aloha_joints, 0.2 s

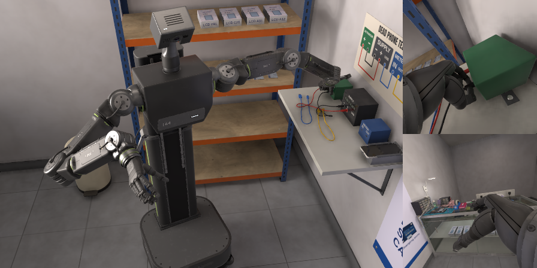R joints 31 57 -15 138 31 -67 98, 517 -207 295, 60 61 -52, 80 -52 30, 81, tips 13 -10 103, 18 89 104, 3 90 105, -11 90 102, -24 88 86. L joints 54 99 -127 39 109 -49 120, -22 858 26, 5 28 -96, 97 -22 -1, 0, tips 12 -30 89, 16 -46 91, 6 -37 53, -9 -36 47, -19 -35 42. Torso joints 714. Base. Camera 1234 -362 1026, -74 29 -60, 39 92 -4
[0.948, 1.721, -2.211, 0.685, 1.903, -0.860, 2.089, 0.00, 0.012, -0.030, 0.089, 0.016, -0.046, 0.091, 0.006, -0.037, 0.053, -0.009, -0.036, 0.047, -0.019, -0.035, 0.042, 0.539, 0.995, -0.255, 2.402, 0.546, -1.161, 1.714, 1.00, 0.013, -0.010, 0.103, 0.018, 0.089, 0.104, 0.003, 0.090, 0.105, -0.011, 0.090, 0.102, -0.024, 0.088, 0.086, 0.714, 0.000, 0.000, 0.000]

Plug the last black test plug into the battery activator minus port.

[0.920, 1.769, -2.144, 0.771, 1.814, -0.828, 2.116, 0.00, 0.018, -0.053, 0.074, 0.022, -0.024, 0.074, 0.006, -0.037, 0.052, -0.008, -0.036, 0.047, -0.018, -0.034, 0.043, 0.541, 0.993, -0.257, 2.402, 0.545, -1.164, 1.713, 1.00, 0.013, -0.010, 0.103, 0.018, 0.089, 0.104, 0.003, 0.090, 0.105, -0.011, 0.090, 0.102, -0.024, 0.088, 0.086, 0.714, 0.000, 0.000, 0.000]
